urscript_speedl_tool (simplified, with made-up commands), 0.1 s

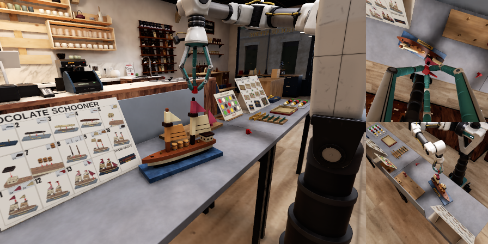R 43 84 696, -3 100 -4, 85 5 53, 16, tips 0 -15 198, 12 7 198, -13 7 198. Base. Camera 386, -1 30 95, 100 3 0

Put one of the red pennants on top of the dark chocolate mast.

speedl(in_tool([0.001, -0.001, 0.004, -0.01, 0.03, 0.00]), a=5)
rq_move(252)
set_thumb([0.000, 0.000, 0.000])
set_index([0.000, 0.000, 0.000])
set_middle([0.000, 0.000, 0.000])
set_base([0.000, 0.000, 0.00])
